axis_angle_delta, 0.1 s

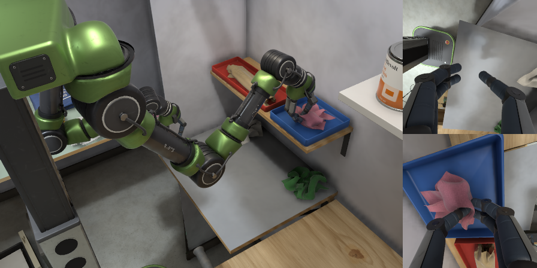R 667 -178 1239, 14 0 -99, -98 14 -14, 0, tips 0 -7 145, 12 10 146, -12 8 146. L 377 193 1022, 5 0 -100, 99 15 5, 32, tips 0 25 145, 12 -23 146, -12 -24 147. Base. Camera -50 -884 1997, 35 68 -64, 86 -50 -7

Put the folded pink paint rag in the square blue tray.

right position: -0.4 0.0 0.0; gripper: 2.3; thumb: 0.0 -1.5 0.0; index: 0.0 1.1 0.0; middle: 0.0 1.3 0.0
left position: 0.0 0.0 0.0; rotation: -0.16 0.12 -0.98 0.1; gripper: 3.2; thumb: 0.0 0.0 0.0; index: 0.0 0.0 0.0; middle: 0.0 0.0 0.0
base: 0.0 0.0 0.0
